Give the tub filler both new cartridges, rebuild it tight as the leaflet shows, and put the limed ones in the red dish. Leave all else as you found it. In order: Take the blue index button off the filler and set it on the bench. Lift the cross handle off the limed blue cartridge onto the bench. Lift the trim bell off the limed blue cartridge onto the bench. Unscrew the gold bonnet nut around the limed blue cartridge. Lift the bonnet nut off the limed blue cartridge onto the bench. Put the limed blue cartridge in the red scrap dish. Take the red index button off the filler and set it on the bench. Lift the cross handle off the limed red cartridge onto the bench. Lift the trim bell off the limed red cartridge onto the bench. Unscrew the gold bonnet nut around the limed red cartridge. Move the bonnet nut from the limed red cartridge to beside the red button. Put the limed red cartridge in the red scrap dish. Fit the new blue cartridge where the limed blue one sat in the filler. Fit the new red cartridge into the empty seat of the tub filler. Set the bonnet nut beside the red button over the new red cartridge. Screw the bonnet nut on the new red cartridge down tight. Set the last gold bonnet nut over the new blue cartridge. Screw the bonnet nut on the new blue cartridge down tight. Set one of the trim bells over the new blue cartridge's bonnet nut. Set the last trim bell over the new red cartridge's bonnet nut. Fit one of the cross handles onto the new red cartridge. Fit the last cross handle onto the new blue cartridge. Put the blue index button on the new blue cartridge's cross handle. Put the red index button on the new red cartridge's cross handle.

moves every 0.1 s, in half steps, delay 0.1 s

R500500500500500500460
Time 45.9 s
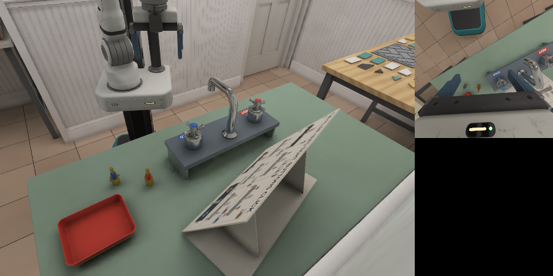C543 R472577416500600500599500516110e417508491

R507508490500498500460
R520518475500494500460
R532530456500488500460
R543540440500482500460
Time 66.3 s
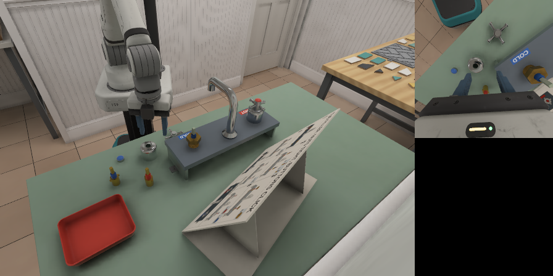C543 R469623384500600499600500491058e432518457

R544472494500578500500
R546476493501578498500
R547478496501578498500
R550480494500578500500
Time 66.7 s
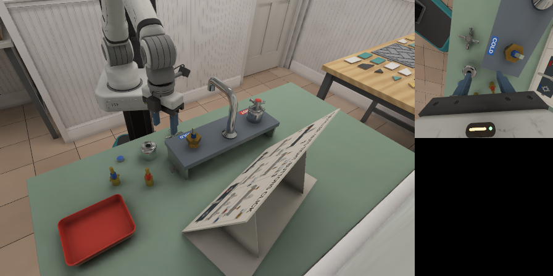C543 R479617383500600500579500438058e435519456

R554482494500576500500
R561484493500576500500
R562484494498574499500
R558486495498560499500
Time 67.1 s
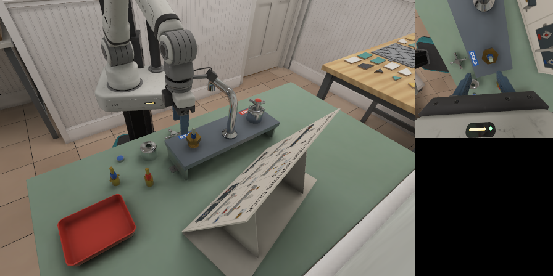C543 R491613382499600500533500406058e441522454

R547490496501542498500
R528496496501522498500
hold
hold
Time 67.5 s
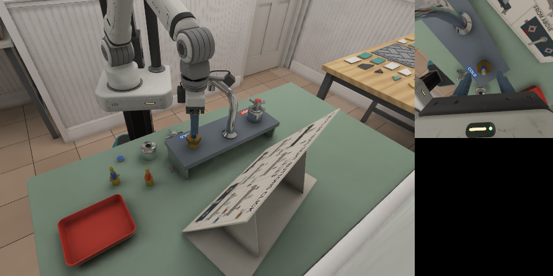C543 R499612381500600500507500400058e446525452

hold
hold
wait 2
R500516500
R500534500
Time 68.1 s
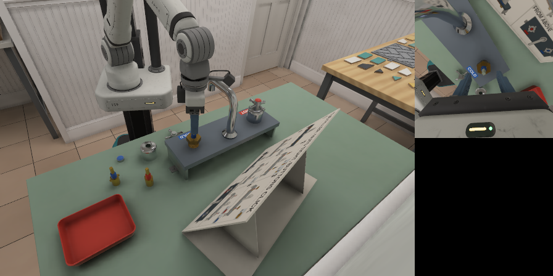C543 R499612381500600500507500400058e445525452

R500552500
R499558502
R499550502
R500536500
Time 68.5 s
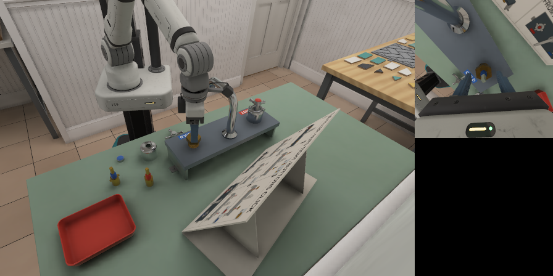C543 R499621381500600500507500400058e447527450

R498518499
R498506499
hold
R500498500500500500460
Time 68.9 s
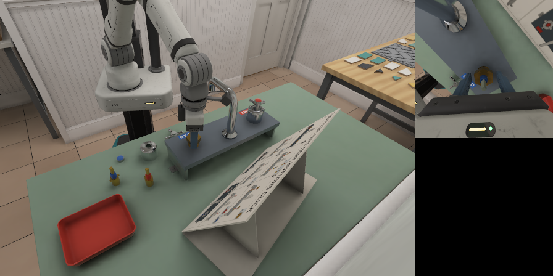C543 R499626381500600500507500400058e448528448

R500500500500500500460
R499500502500500500460
R499500502500500500460
R502498501500500500460
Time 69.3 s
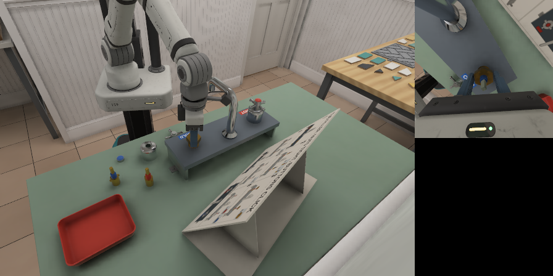C543 R499626381500600500507500400041e448528448

hold
hold
hold
R502498501500458500500
R502496501500414500500
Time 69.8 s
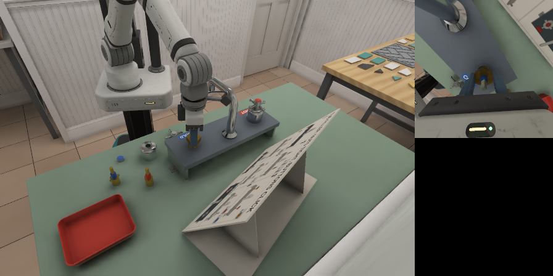C543 R499626381500600500507500400040e448528448

R502496501500396500500
R502496501500394500500
R502496501500394500500
R502496501500394500500
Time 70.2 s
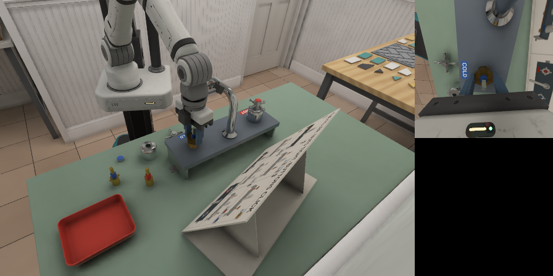C543 R499626381500600500576500434040e448528449

R499496502500396500500
R499496502500396500500
R499496502500396500500
R499496502500394500500
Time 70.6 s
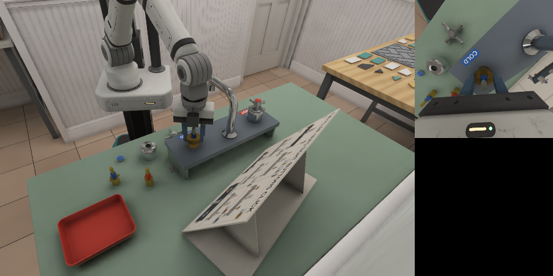C543 R499626381500600500600500506040e448528449

R499496502500394500500
R499496502499396502500
R499496502499396502500
R499496502499396502500
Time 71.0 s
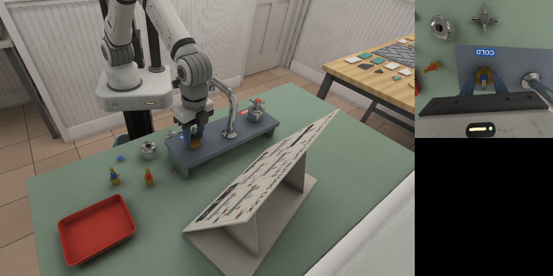C543 R499626381500600500567500574040e448528449

R499496502499396502500
R499496502499396502500
R499496502499396502500
R500496500499394502500
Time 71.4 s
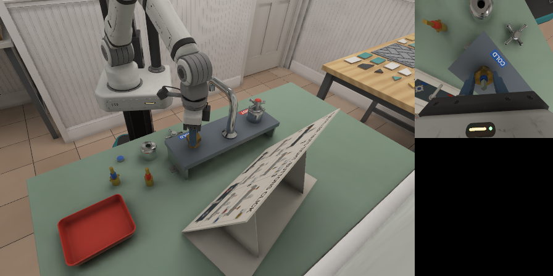C543 R499626381500600500497500600040e448528449

R500496500499394502500
R500496500500396500500
R500496500500396500500
R500494500499396502500
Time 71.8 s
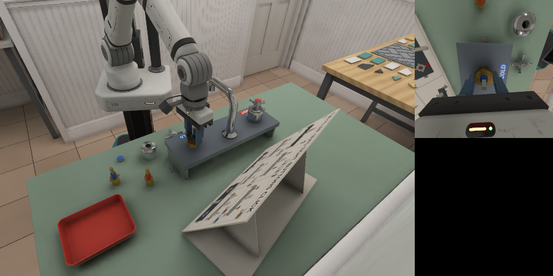C543 R499626382500600500428500569040e448528449

R500494500499396502500
R500494500500396500500
R500494500500396500500
R500494500499402502500
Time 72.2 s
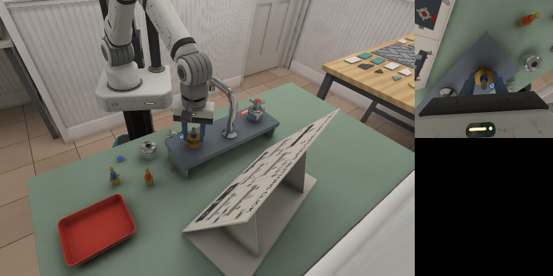C543 R499626382500600500400500499040e448528449

R500494500500438500500
R500494500500476500500
hold
hold
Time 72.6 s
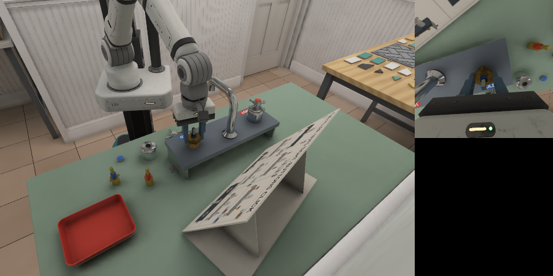C543 R499626382500600500407500462040e448528449

R500500500
hold
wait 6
R500500500500500500514
hold
